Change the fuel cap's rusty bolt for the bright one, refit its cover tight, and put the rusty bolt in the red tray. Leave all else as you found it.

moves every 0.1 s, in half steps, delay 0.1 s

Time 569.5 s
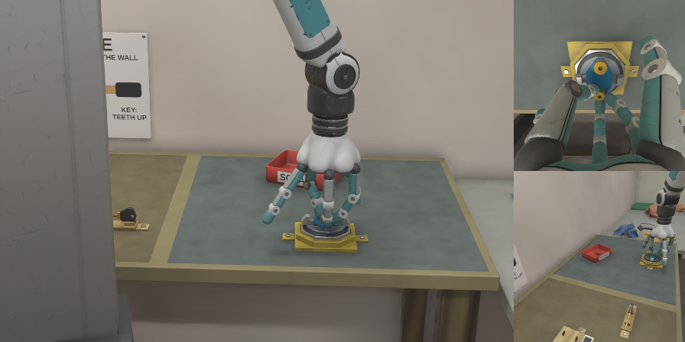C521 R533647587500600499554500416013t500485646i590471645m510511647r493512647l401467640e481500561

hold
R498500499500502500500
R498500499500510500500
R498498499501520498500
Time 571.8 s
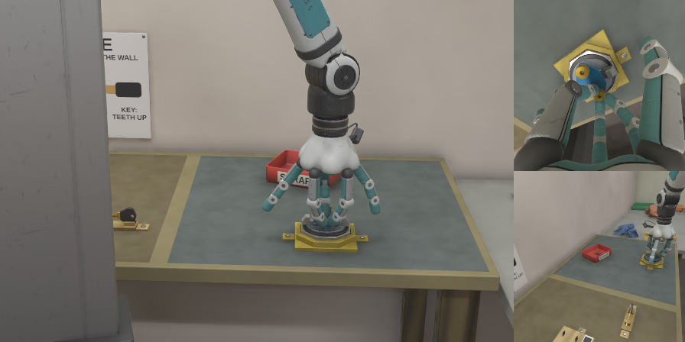C521 R533647587500600500501500400013t500485646i589471645m509511646r493512647l401467640e482501561

hold
hold
R497500501501510498500
R497500501501520498500
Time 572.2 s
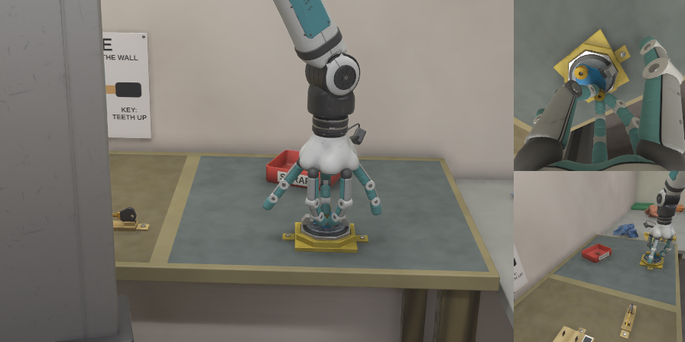C521 R533647587500600500498500400013t500486646i589471645m509511646r493512647l401467640e482501560

R497498501500524500500
R497498501500522500500
R500500500500512500500t501514492r503485492
R498498499500504500500
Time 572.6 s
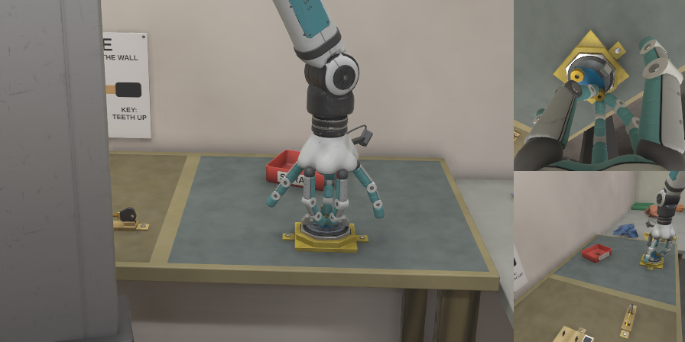C521 R533647587500600500483500402013t500486646i589471645m510511646r493512647l401467640e481500560

hold
R497500501
R497500501500502500500
R497498501500510500500t501514492m487492492r502484491
R497498501500520500500
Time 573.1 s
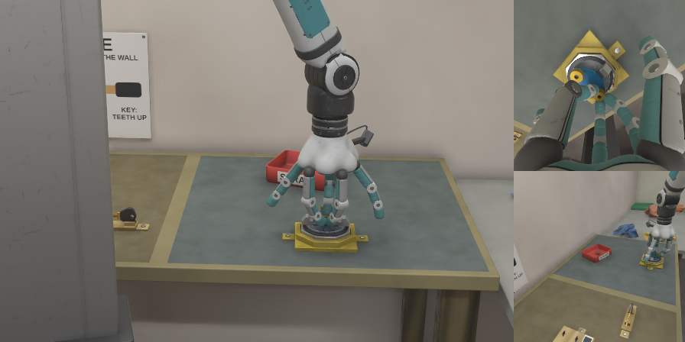C521 R533647587500600500482500402013t500485646i589471645m509511646r493512647l401467640e482500561

R500500500500524500500t501514492
R498500499500522500500t501514492r502484492
R497498501500514500500t501514492
Rt501514492
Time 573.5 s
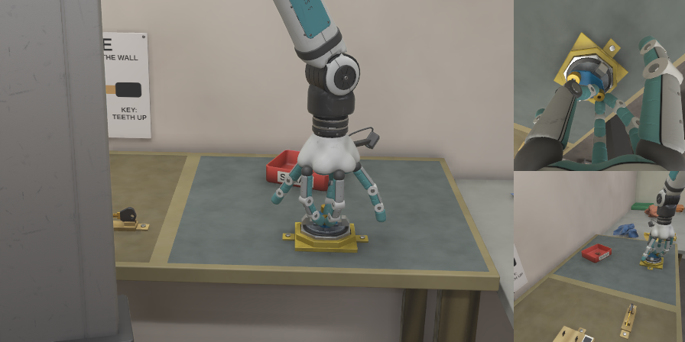C521 R533647587500600500467500405013t500485646i589471645m509511646r493512646l401467640e482501560

Rt501514492
Rt501514492
R497498501501502498500t502514492
R497498501501512498500t502514492
R497498501500520500500t502514492r502483491
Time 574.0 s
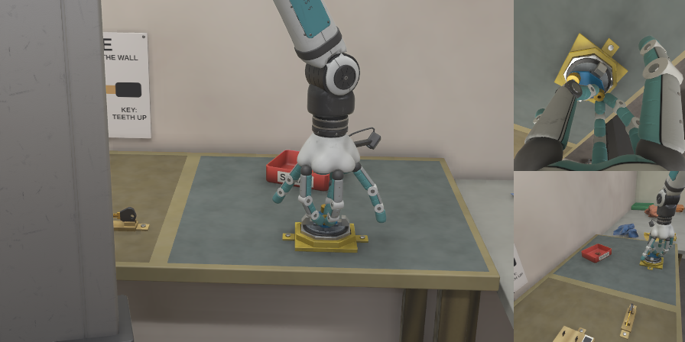C521 R533647587500600500465500406013t500485646i589471645m509511646r493512646l401467640e481500561

R497498501500524500500t502514492
R497498501500522500500t502514492
R497498501500514500500t502514492
Rt502514492r501483491
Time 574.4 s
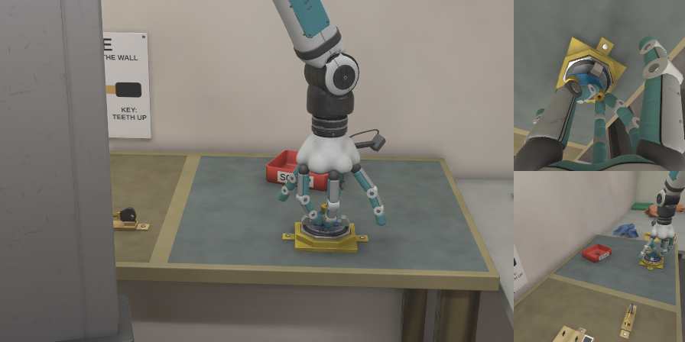C521 R533647587500600500451500413013t500485646i589471645m509511646r493512646l401467640e481500561

Rt502514492m486493492r501483492
Rt502514492
R498498499500502500500t502514492
R498498499500510500500t502514492
R497498501500520500500t502514492r500482491
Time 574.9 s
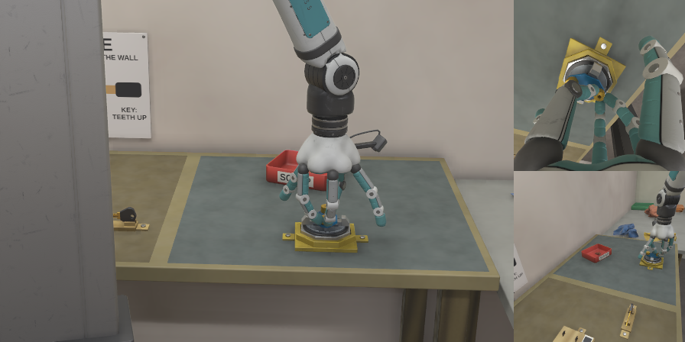C521 R533647587500600500449500414013t500485646i589471645m509511646r493512646l401467640e481500561

R497498501500524500500t502514492
R497498501500522500500t502514492
R497498501500514500500t502514492
Rt502514492
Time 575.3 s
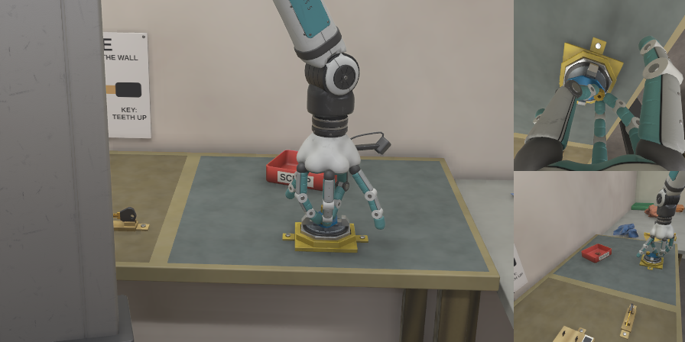C521 R533647587500600500437500422013t500485646i589471645m509511646r493512646l401467640e481500561

Rt502514492
Rt502514492r499482492
R500498500500504500500t502514492
R500498500500512500500t502514492
R497498501501520498500t502514492
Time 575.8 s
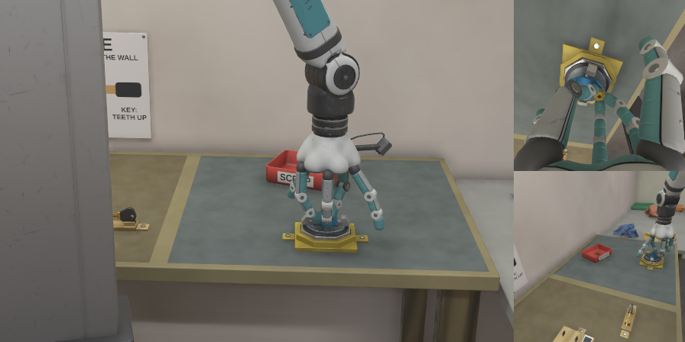C521 R533647587500600500435499424013t500485646i589471645m509511646r493512647l401467640e482501561

R497498501501524498500t502514492r499481491
R498498499500522500500t502514492
R498498499500514500500t502514492m484493492r504486492
Rt502513492m483492491r509495495
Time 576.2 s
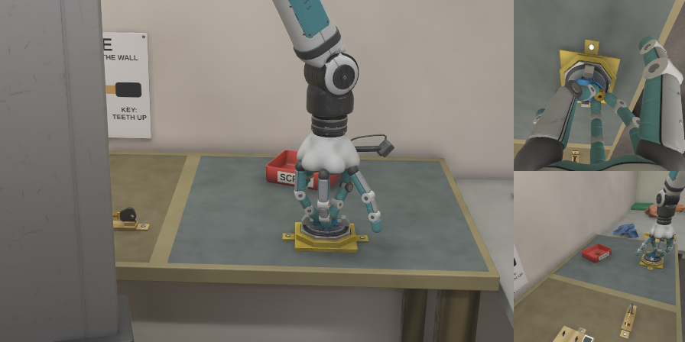C521 R533647588500600500425500434013t500486646i589471645m510511647r486504645l401467640e481500561

Rt502513492m482491490r510503499
Rt502513493m481490489r509507501
Rt502509495m489490493r503502501
Rt501503498m495497497r502501500
Rt500499500m499500500r500499500
R497500497500498500500m499501500r499500500
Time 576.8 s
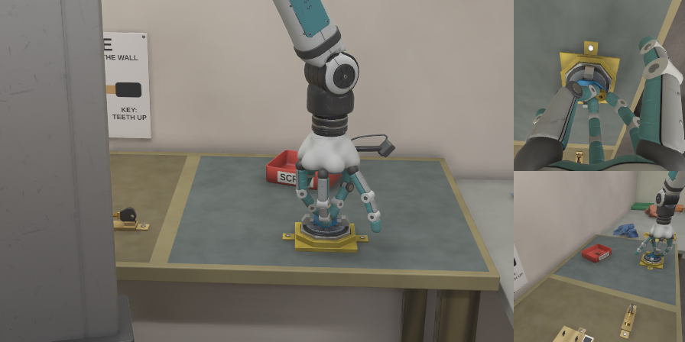C521 R533647588500600500423500436013t500486646i589471645m512512647r487499642l401467640e481500561

R497500497500496500500t500499500m499501500r499501500
R497500497500494500500m500502499
R499500497500492500500t500497499m501503499r498504500
R499498497500488500500t500496499m502505500r497506501
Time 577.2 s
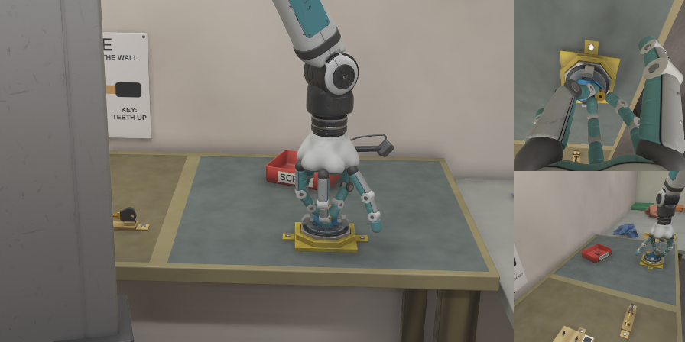C521 R533647588500600500425500433016t500484646i589471645m512513647r486498642l401467640e481500561

R499498497500478500500t500496499m502503500r497507501
R498498499500446500500t500499500r498506501
R498498499500414500500t500499501i522493486m497499500r504510504l489497491
R498496499500432500500t500503501i524492484m495496499r507508504l487496489
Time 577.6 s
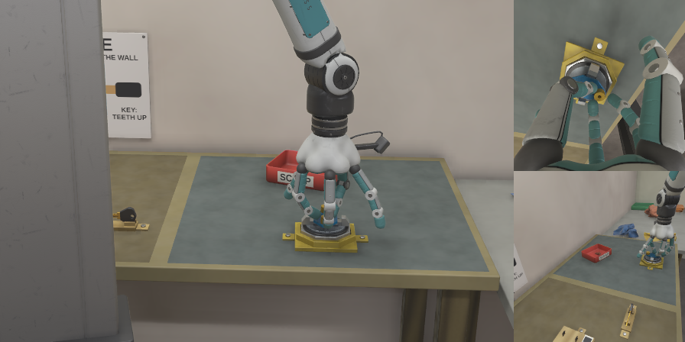C521 R533647587500600500449500414023t500481646i589471645m514516647r483505642l401467640e481500561

R498496499500472500500t500503501m495496500
R498498499t500504500m496495499r505501501l493498494
Rt500505500m497496500r504498501
Rt500501500m499500499r503497500
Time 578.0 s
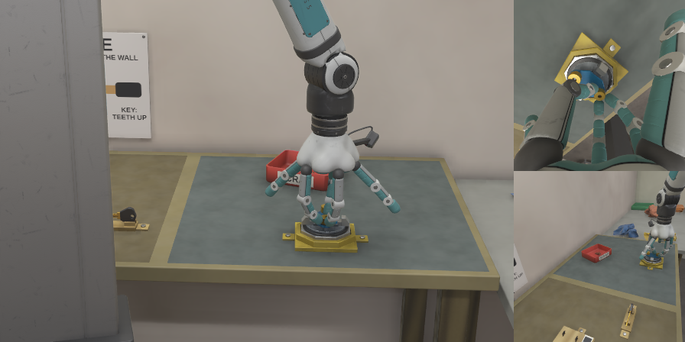C521 R533647587500600500468500405017t500483647i612463630m510513647r490512646l387464629e481500561

Rt500505497m497496497r503497498l501500501
Rt500511493i496502504m493491493r506493493l504501503
Rt500514492i494502505m492489493r507491493l507502506
R500498500500514500500t500511494i494502505m493490494r506492494
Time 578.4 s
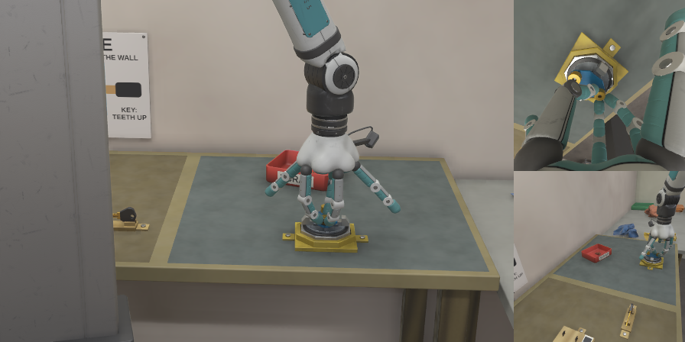C521 R533647587500600500468500405014t500485646i611464631m509513646r491511646l389464631e481500561

R500498500500532500500i494502505l506502505
R498500499500550500500i494502505l506502505
R498500499501562498500i494502505l506502505
R500500500501558498500i494502504m492492494r504491495l506502504
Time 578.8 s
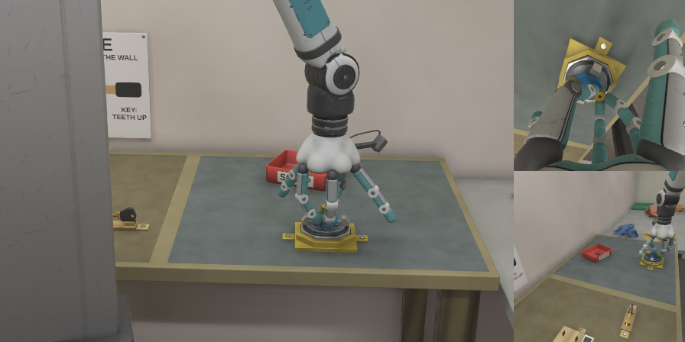C521 R533647587500600500443500418014t500485646i604466637m510511646r493512646l396466637e482501561

R500498500500544500500t500512493i495502504m490492493r503489494l505502504
R501498498500526500500t500513492m487491492r503487493l503501502
Rt500515491i496501502m486491491r504485492l503501502
Ri500500499r503485492l500500499
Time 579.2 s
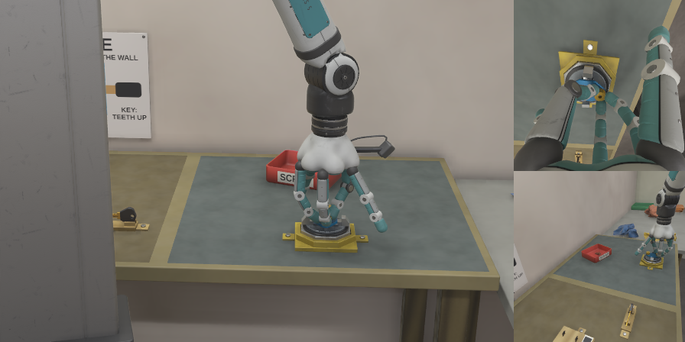C521 R533647588500600500423500436014t500486646i599468641m512510646r494513646l401468641e481501561

Rm485492492
Rt501513492m488493493r505488493
Rt500505497i503499498m495497497r502495497l498499499
R498498499t500499500i501500499m501500500r501500500l499500500
Rr499500500
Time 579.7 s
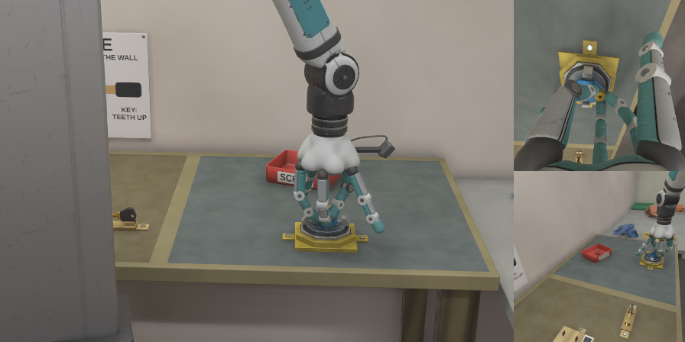C521 R533647588500600500423500436015t500485646i594469644m512510646r494514646l405469643e481501561

Rt500499500m500501500r499500500
Rm500501500r499500500
Rt500498500i507498496m501503500r497501500l496499498
Rt500495500m502505500r496503500
Rm502504500r495504500
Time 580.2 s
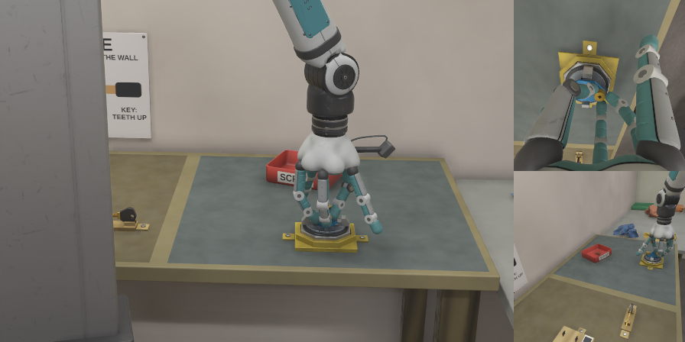C521 R533647587500600500423500436018t500483646i592470645m513511646r493516646l406470644e481500561

Rt500497500i508497495m501503500r497502500l494498496
Ri510497493m499502500r498501500l491497493
R498494499t500499500i507497495m499502500r498500500l489496491
R498488499t500498500i510496492m499503500
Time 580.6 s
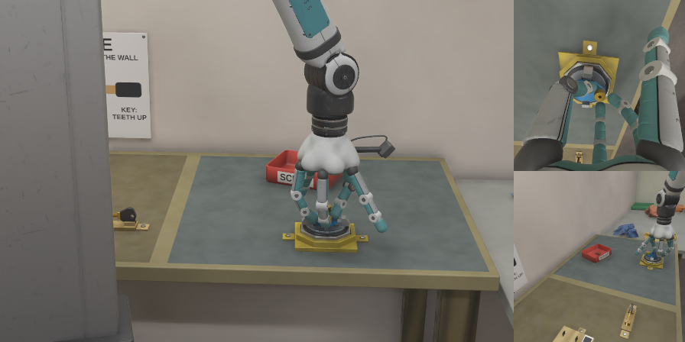C521 R533647588500600500423500436026t500479646i600468640m515515646r489518646l399468639e481500561

R498480499t500495500m502505500r496503500
R498474499t500492500i508498493m504507500r495506500
R497460501t500493500m504507500r495506500
R497440508500498500500i503499497
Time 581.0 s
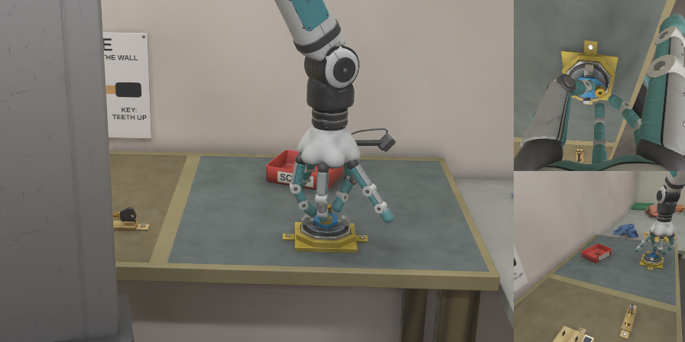C521 R533643588500600500423500436034t500475646i609464632m515520646r486520646l395466636e480498560

R498424523500496500500
R500416536500494500500
R500422540499492502500
R499434533499494502500
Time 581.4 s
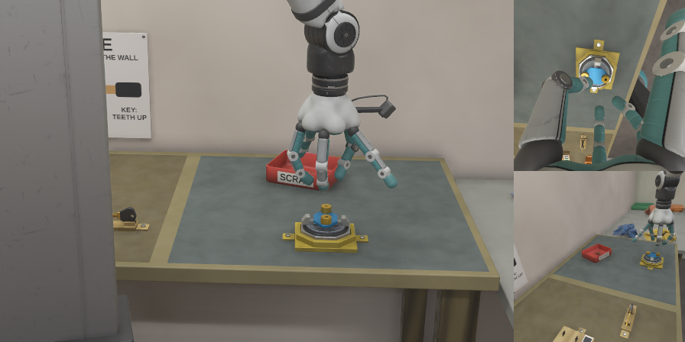C521 R533628592501600500425501434044t500470646i612463630m518525646r482524646l395466636e473490558

R498452525500496500500
R498466516500496500500
R499482508
R499492502
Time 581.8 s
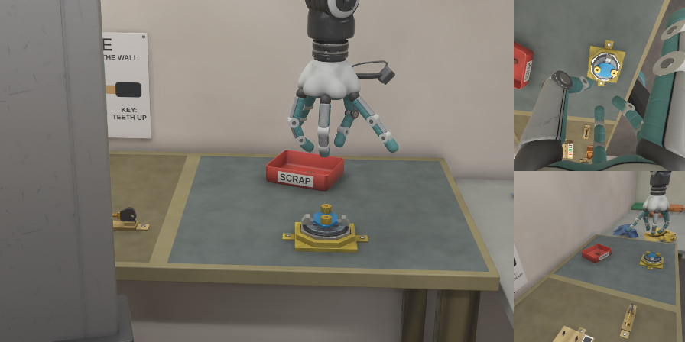C521 R533617598500600500427500431044t500470646i612463629m518525646r482524646l395466636e469486559

hold
hold
hold
hold
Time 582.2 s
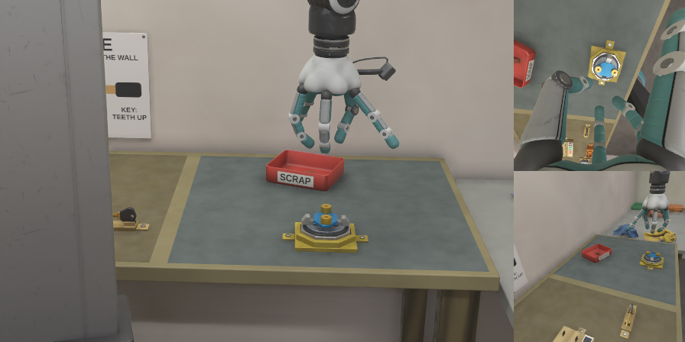C521 R533617599500600500428500431044t500470646i612463629m518525646r482524646l395466636e468486559

hold
hold
hold
hold
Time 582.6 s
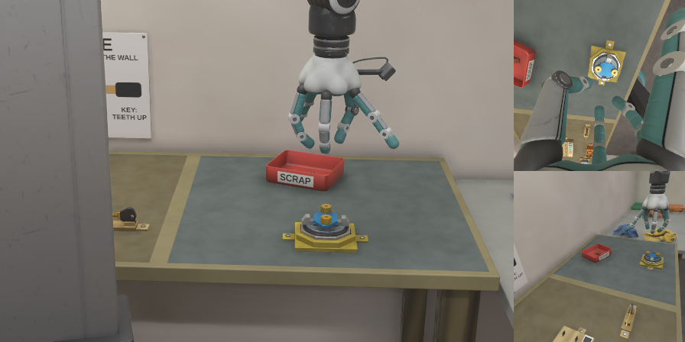C521 R533617598500600500428500431044t500470646i612463629m518525646r482524646l395466636e468486559

done
